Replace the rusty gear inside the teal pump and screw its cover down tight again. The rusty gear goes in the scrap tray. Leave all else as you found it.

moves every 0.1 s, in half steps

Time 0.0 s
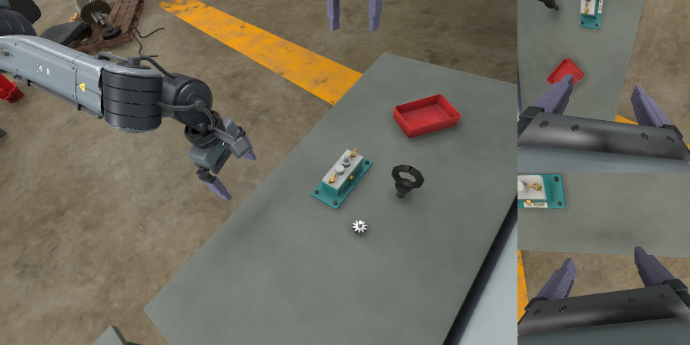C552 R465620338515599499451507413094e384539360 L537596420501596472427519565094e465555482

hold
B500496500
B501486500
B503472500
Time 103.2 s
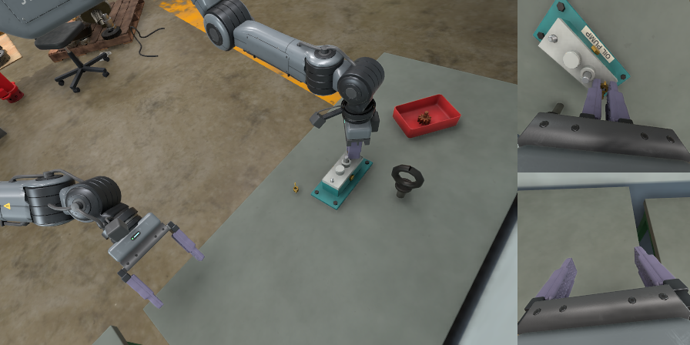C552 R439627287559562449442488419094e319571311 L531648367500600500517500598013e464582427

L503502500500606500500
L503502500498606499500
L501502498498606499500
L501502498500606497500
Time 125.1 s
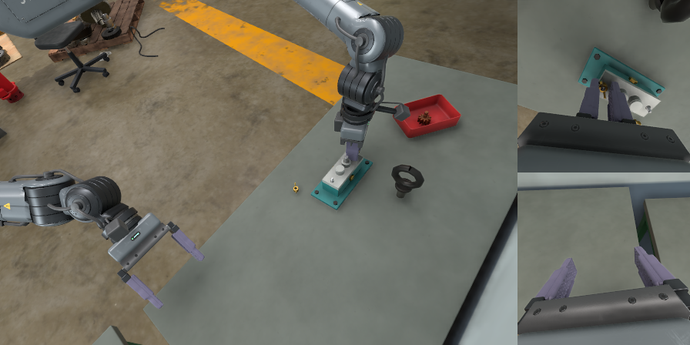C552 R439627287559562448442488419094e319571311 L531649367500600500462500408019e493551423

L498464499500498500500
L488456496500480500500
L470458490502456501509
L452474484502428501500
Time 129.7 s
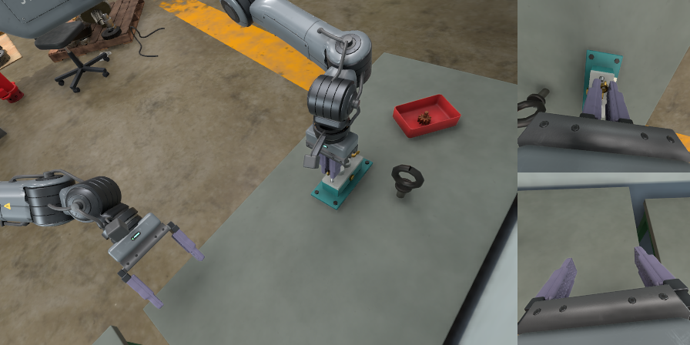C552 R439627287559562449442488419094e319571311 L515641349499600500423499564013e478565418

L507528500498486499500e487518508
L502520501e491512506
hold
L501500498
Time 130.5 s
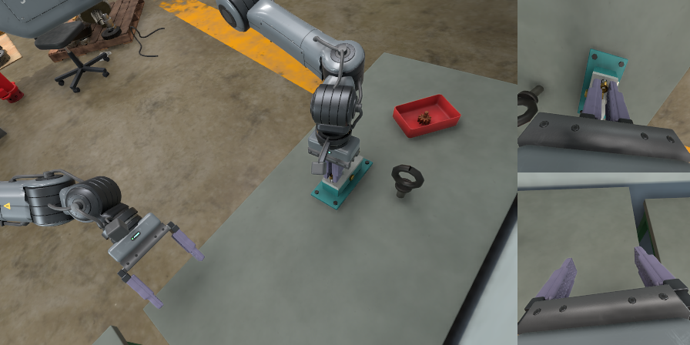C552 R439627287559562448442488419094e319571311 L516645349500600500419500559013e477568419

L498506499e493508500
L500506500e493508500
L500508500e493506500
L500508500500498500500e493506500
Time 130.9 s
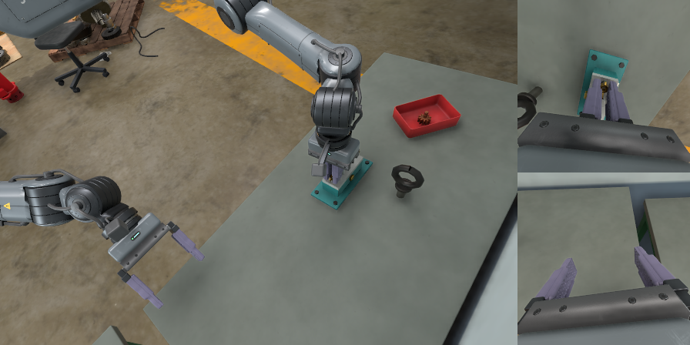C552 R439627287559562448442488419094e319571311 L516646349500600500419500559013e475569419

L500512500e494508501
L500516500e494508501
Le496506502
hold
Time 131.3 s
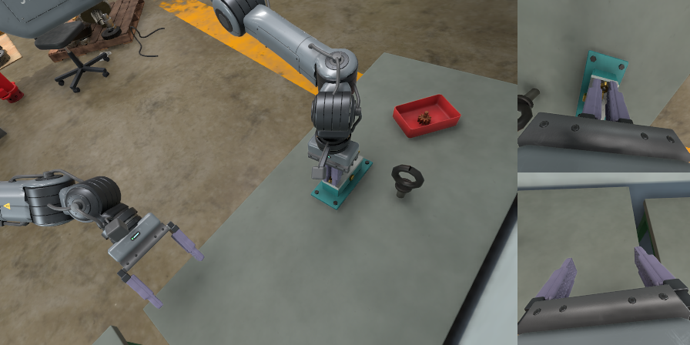C552 R438627287559562448442488419094e319571311 L515648349500600500419500559013e474570419

L503502500
hold
L503502500500508500506
L503502500500546500500e504496498
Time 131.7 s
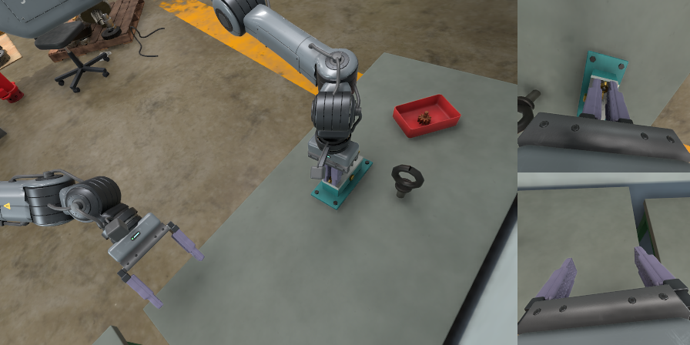C552 R439627287559562448442488419094e319571311 L515648349499600500423500564013e474570419

L503502500500584497500
L501502498498602499500
L501502498500606500500
L501502498500608500500
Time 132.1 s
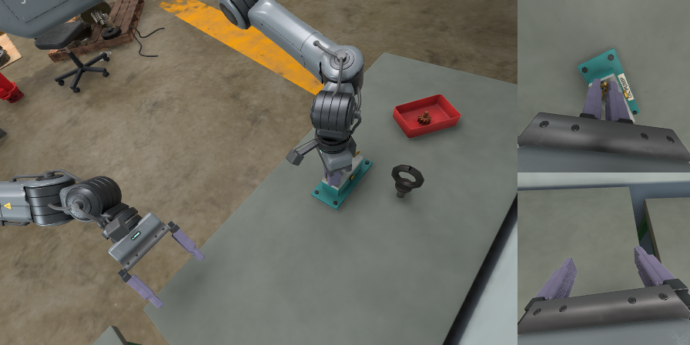C552 R439627287559562449442488419094e319571311 L515648349500600500478500598013e478566418

L501502498500608500500
L501502498498608499500
L501502498498608499500
L501500498500606500500
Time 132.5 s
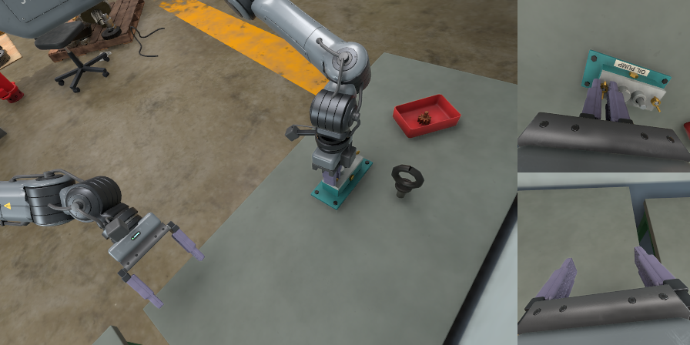C552 R439627287559562449442488419094e319571311 L515648349500600500556500583013e481561416

L501500498500606500500
L501500498498608499500
L501500498498608499500
L501500498501608498500
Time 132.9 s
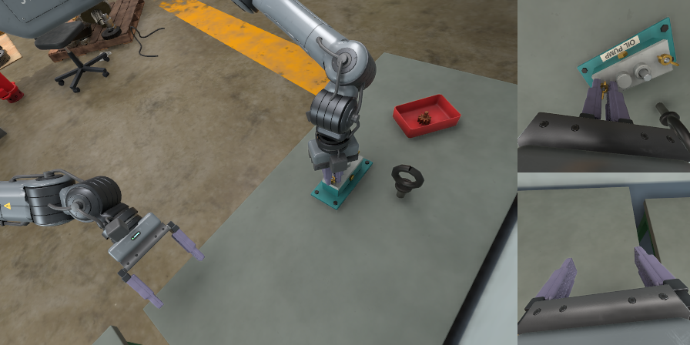C552 R439627287559562448442488419094e319571311 L516648349500600500600500508013e483557414

L501500498501608498500
L500500497500608500500
L500500497500608500500
L500500497498606499500
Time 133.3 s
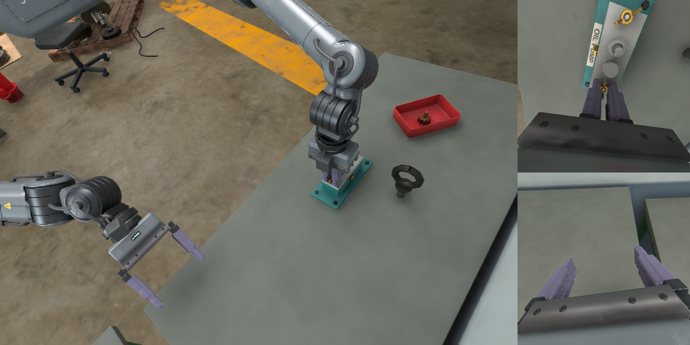C552 R439627287559562448442488419094e319571311 L516648349500600500574500433013e482553410

L500500497498606499500
L500500497500606500500
L500500497500606500500
L500500497500606500500
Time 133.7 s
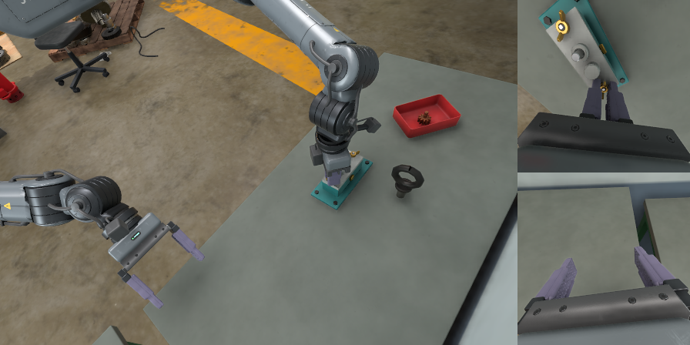C552 R439627287559562448442488419094e319571311 L516648349500600500503500400013e482551409

L501500498500606500500
L501500498500606500500
L501500498500608500500
L500500497500606500500
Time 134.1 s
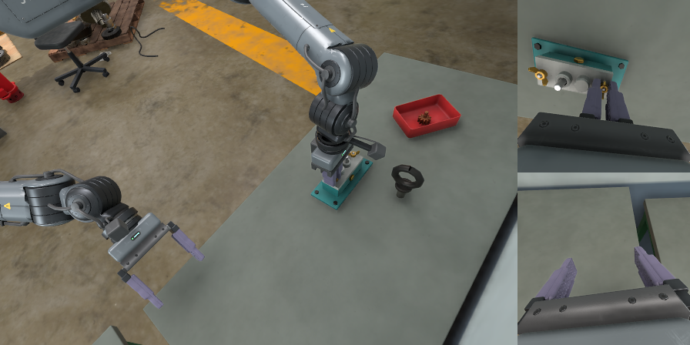C552 R439627287559562448442488419094e319571311 L516648349500600500430500428013e481549406

L500500497498606499500
L500500500498606499500
L500500500500606500500
L500500500502606501500
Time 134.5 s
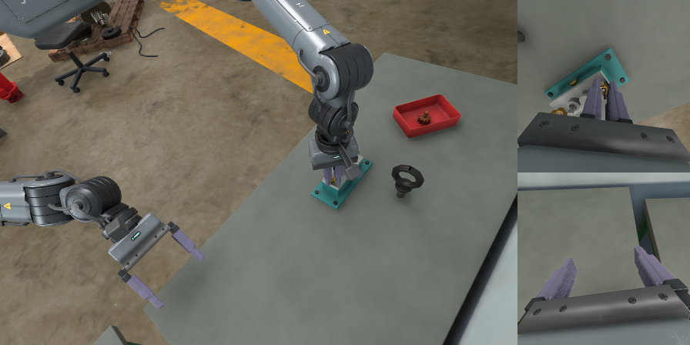C552 R439627287559562448442488419094e319571311 L516648349500600500400500501013e482547406

L500500500500606500510
L500500500500606500506
L501498498500598500500e508480499
L501484498500560500500
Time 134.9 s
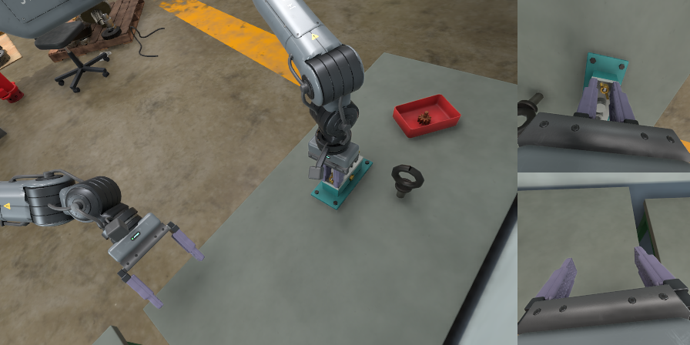C552 R439627287559562448442488419094e319571311 L515648349500600500427500568023e483545406

L500470503
L502476504500502500500
L502490501
L497500500500500500500
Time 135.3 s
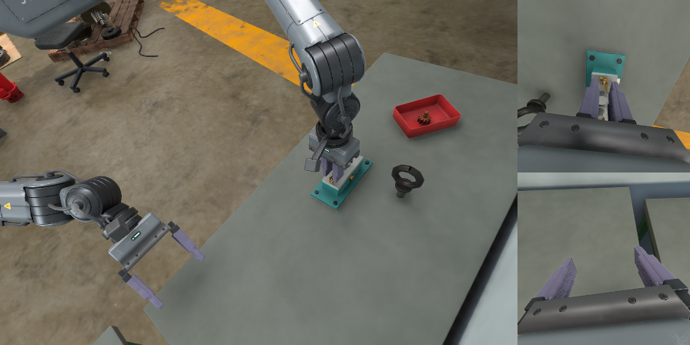C552 R439627287559562449442488419094e319571311 L516644349500600500429500571019e488541409

L498500499
hold
hold
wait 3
L498502499500454500500
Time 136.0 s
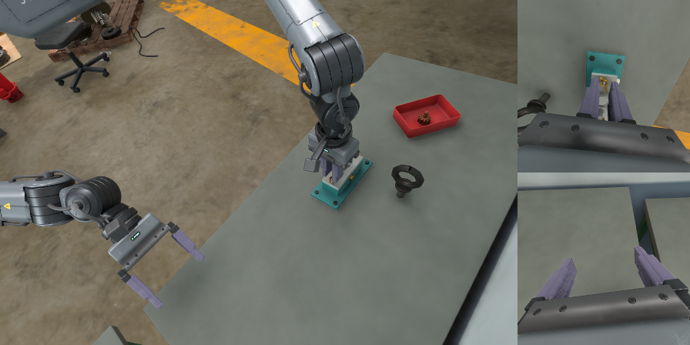C552 R439627287559562448442488419094e319571311 L516644349500600500429500571019e488541409

L498502499500408500500
L499502502500392500500
L500500500500390500500
L500500500500390500500
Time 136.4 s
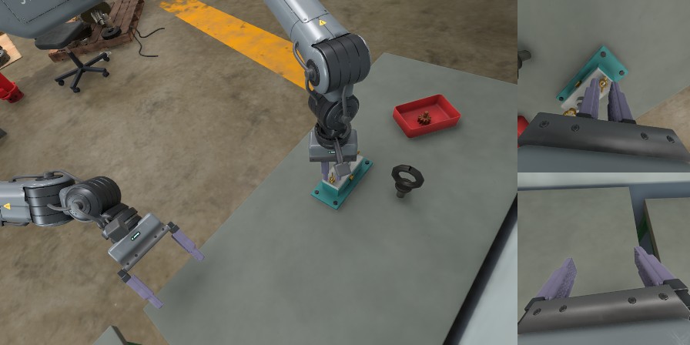C552 R439627287559562448442488419094e319571311 L516644349500600500400500503019e487544409

L500498500500392500500
L502500501500392500500
L500500500500390500500
L498500499502390501500
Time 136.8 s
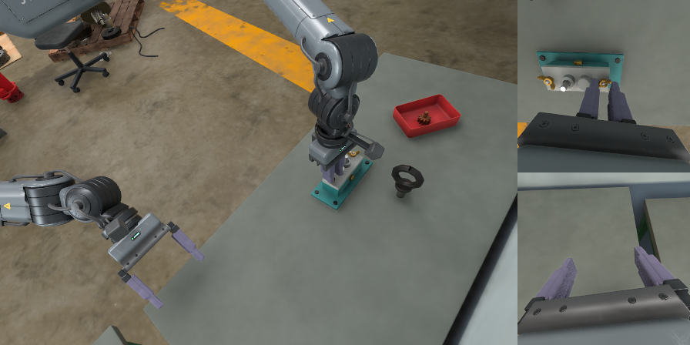C552 R439627287559562448442488419094e319571311 L516644349500600500424500436019e486547410

L500500500500392500500
L500500500500392500500
L502502501500390500500
L498500499500390500500
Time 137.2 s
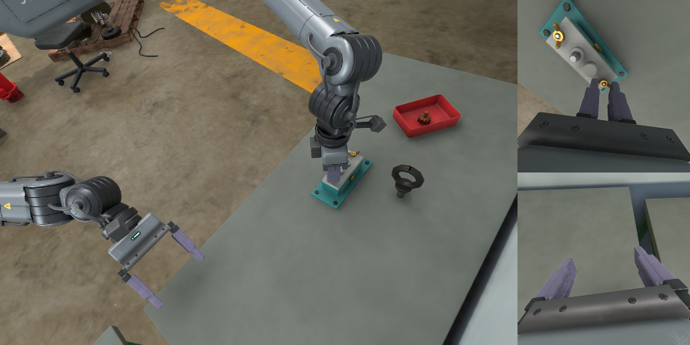C552 R439627287559562449442488419094e319571311 L516644349500600500506500400019e485549410

L498500499500390500500
L502500501500392500500
L500500500500392500500
L500500500500390500500
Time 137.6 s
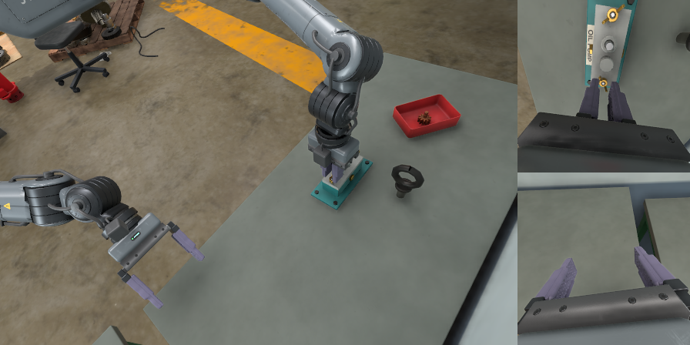C552 R439627287559562448442488419094e319571311 L516644349500600500578500437019e485551412

L500500500500390500500
L500500500500390500500
L500500500502390501500
L500500500500390500500
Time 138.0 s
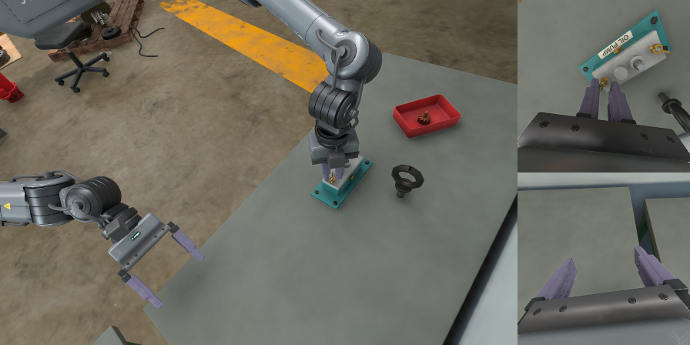C552 R439627287559562449442488419094e319571311 L516644349500600500600500506019e484554413

L500500500500392500500
L502502501500392500500
L500500497500390500500
L498500499500390500500
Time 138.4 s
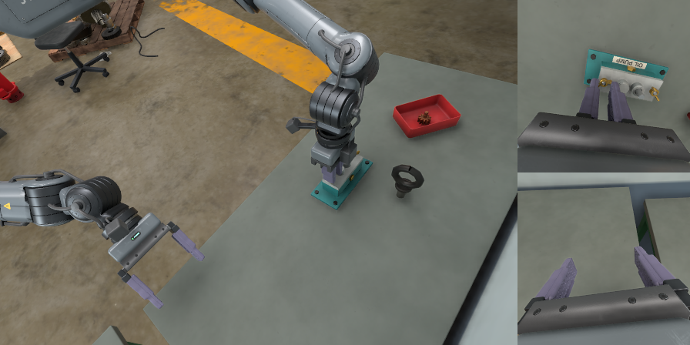C552 R439627287559562448442488419094e319571311 L516644349500600500555500584019e483558415

L500500500500392500500
L502500501500392500500
L500500500500390500500
L500500500500390500500
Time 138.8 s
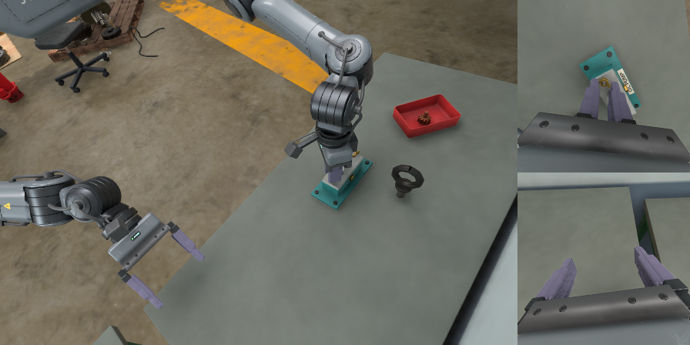C552 R439627287559562448442488419094e319571311 L516644349500600500475500597019e480563417

L498502499500392500500
L500500497500392497500e455552514
L500500500501398498500e440562517
L496502505500436500500
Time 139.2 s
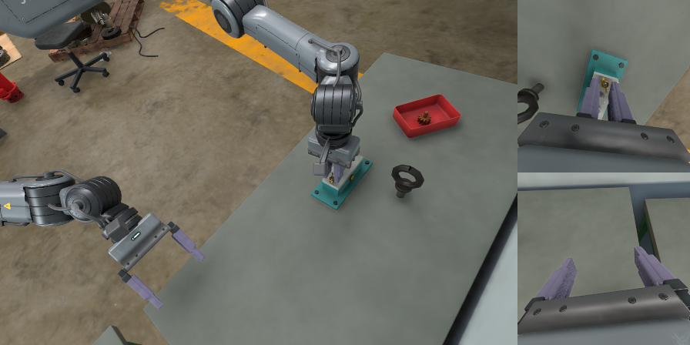C552 R439627287559562448442488419094e319571311 L516644349500600500417500556019e471573419

L500500503500478500500
hold
hold
L498502499
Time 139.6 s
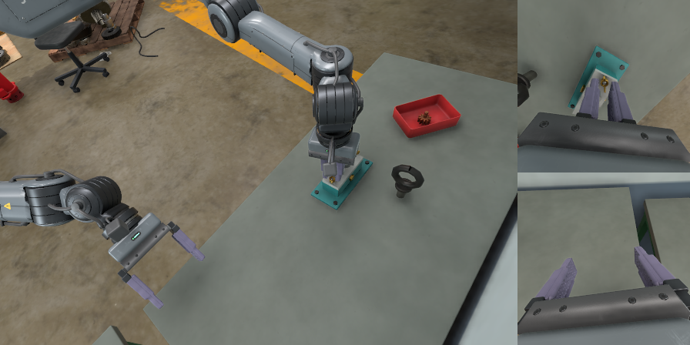C552 R439627287559562448442488419094e319571311 L516644349500600500408499540019e470574420

hold
L500508500
L500524500e494508505
L498528499500526500500e492508504
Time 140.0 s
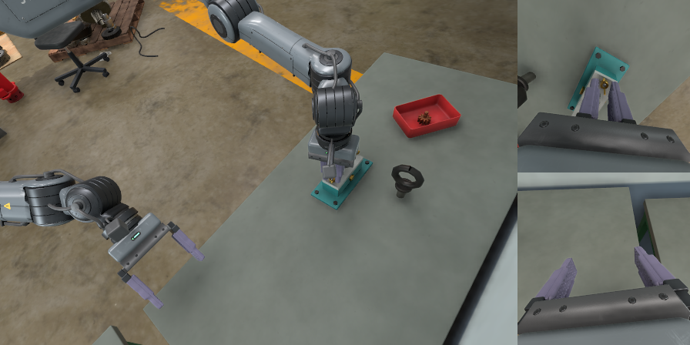C552 R439627287559562448442488419094e319571311 L516646349500600500408500540019e469575420

L496516499498570499500
L501502498498598499492
L504500501500608500500
L500500500500610500500
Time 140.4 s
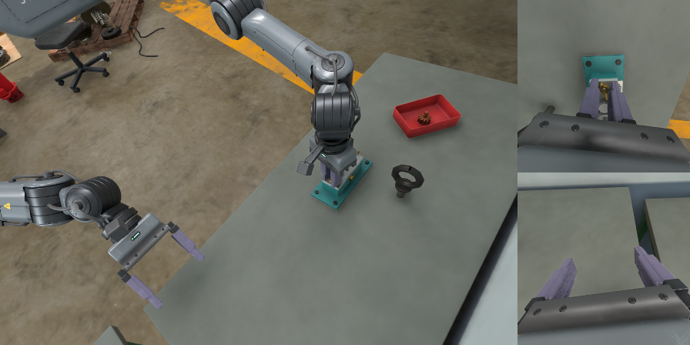C552 R439627287559562448442488419094e319571311 L515649349500600500452500587019e473572420

L500500500500610500500
L501498498500610500500
L501498498500608500497e526462485
L501498498500608500500
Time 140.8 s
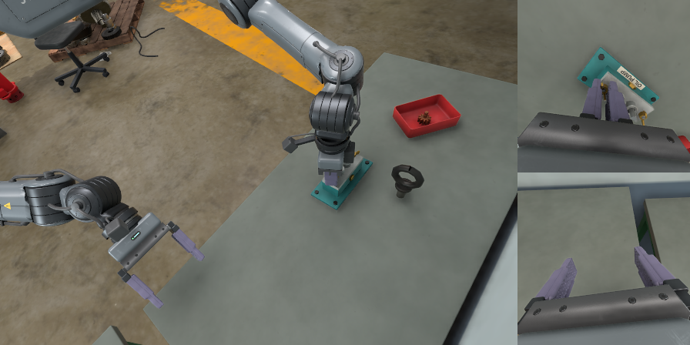C552 R439627287559562449442488419094e319571311 L515649349500600500532500595013e479565417

L502498497500610500497
L501498496500610500500
L501498496500610500500
L501498496498610499500
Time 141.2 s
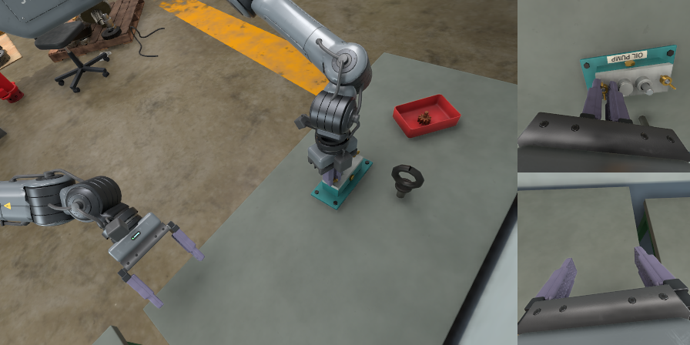C552 R439627287559562448442488419094e319571311 L515649350500600500592500540013e482559414

L499498494498610499500
L499498494500610500500
L498498496500610500500
L498498496500610500500
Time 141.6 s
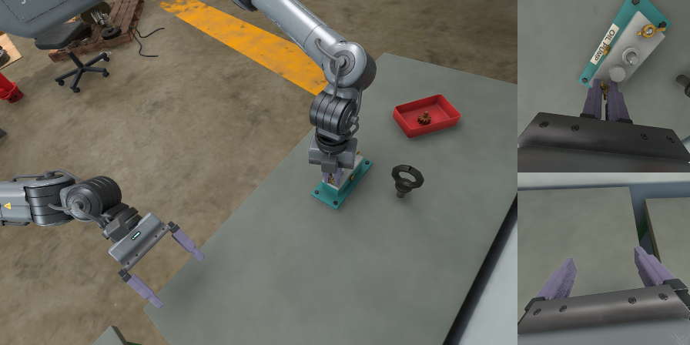C552 R439627287559562448442488419094e319571311 L516649350500600500595500469013e483555412

L498498496500610500500
L496498495499610502500
L496498495499610502500
L495498496500610500500
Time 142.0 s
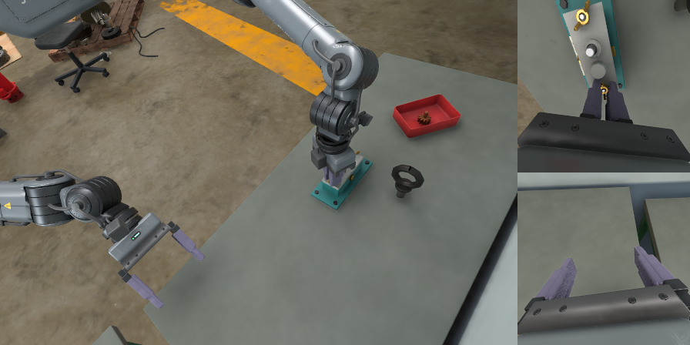C552 R439627287559562448442488419094e319571311 L516649349500600500532500405013e482552409

L495498496500610500500
L495498496500610500500
L496498499500610500500
L496498499500610500500
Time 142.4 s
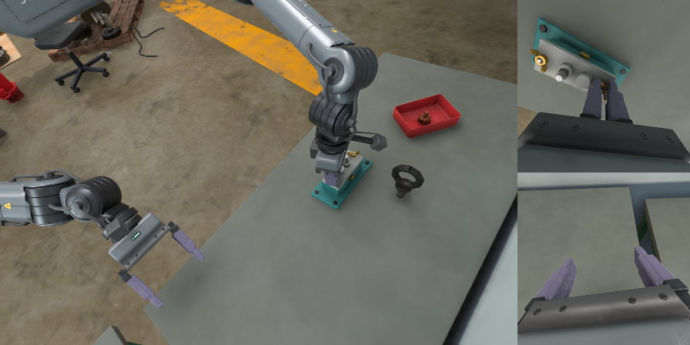C552 R439627287559562448442488419094e319571311 L516649349501600500451500413013e482550408

L496498499502610501500
L496498499502610501500
L496498499502610501500
L497498500500610500500
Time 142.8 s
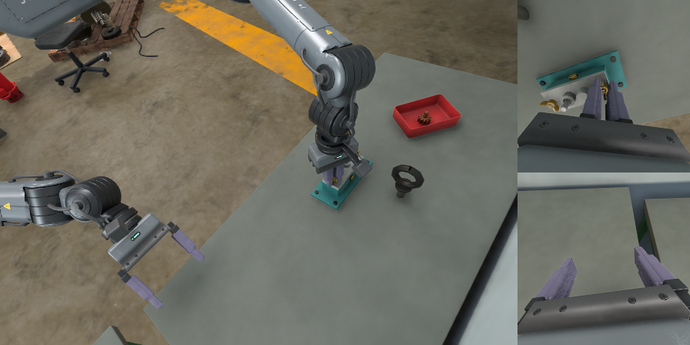C552 R439627287559562448442488419094e319571311 L516649349500600500403500477013e481548406

L497498500500610500500
L497498500502610501506
L497498500502610501500
L500490500500586500500
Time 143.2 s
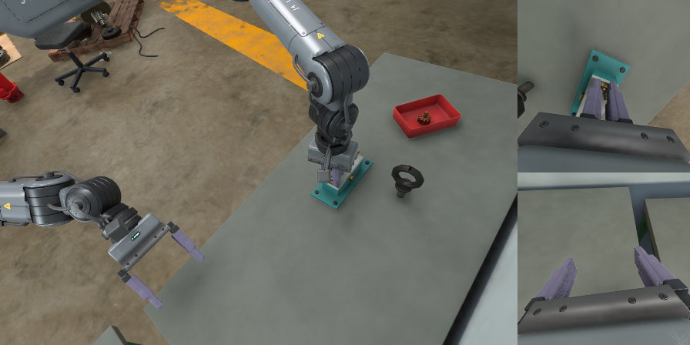C552 R439627287559562448442488419094e319571311 L515649349500600500418500557013e482546405

L500472500500542500500
L500468500
hold
hold
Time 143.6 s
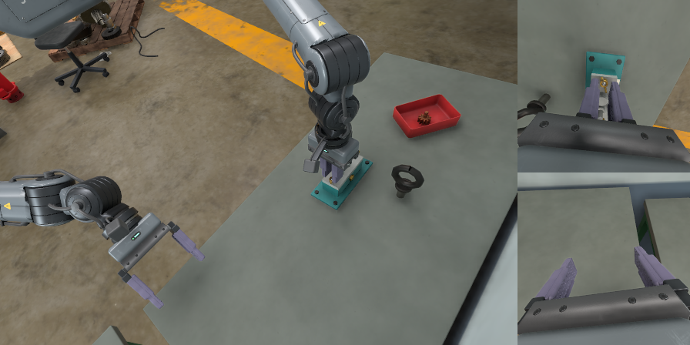C552 R439627287560562449442488419094e319571311 L516644349500600500430500571019e487543409

hold
hold
hold
hold
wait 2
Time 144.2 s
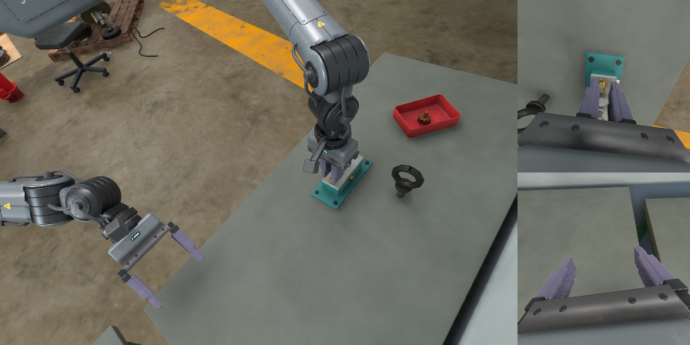C552 R439627287559562448442488419094e319571311 L515644349500600500429500571019e486543408

L500500500500454500500
L500498500500408500500
L502500501500392500500
L502500501500390500500
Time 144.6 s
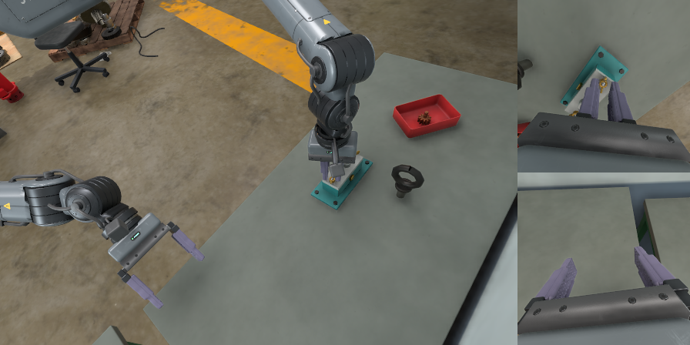C552 R439627287559562448442488419094e319571311 L515644349500600500401500514019e486545409

L500500500500390500500
L500500500500392500500
L500500500500392500500
L500500500500390500500
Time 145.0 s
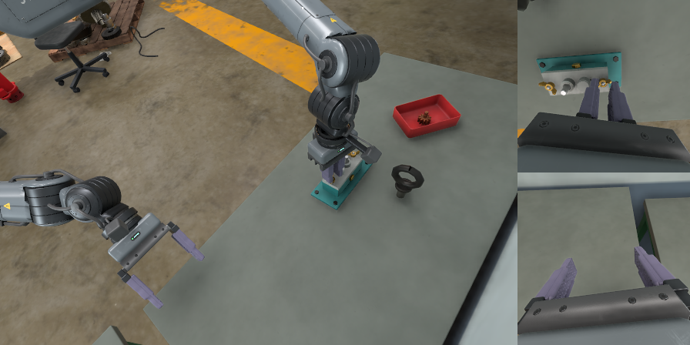C552 R439627287559562448442488419094e319571311 L515644349500600500423500436019e486547410

L500502500500390500500
L500500500500390500500
L500500500500390500500
L500500500500390500500
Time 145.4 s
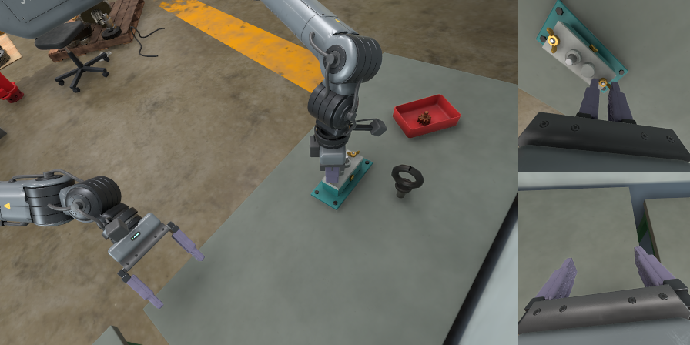C552 R439627287559562448442488419094e319571311 L515644349500600500496500400019e485550411

L500500500500392500500
L500500500500392500500
L500500500500390500500
L500500500500390500500
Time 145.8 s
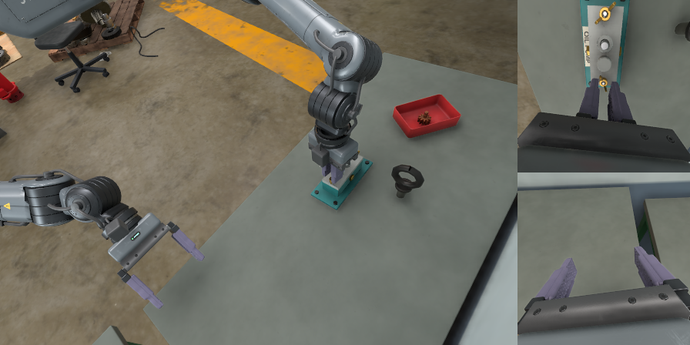C552 R439627287559562448442488419094e319571311 L516644349500600500571500430019e485553413

L500500500500392500500
L500500500500392500500
L500500500500390500500
L498500499500390500500
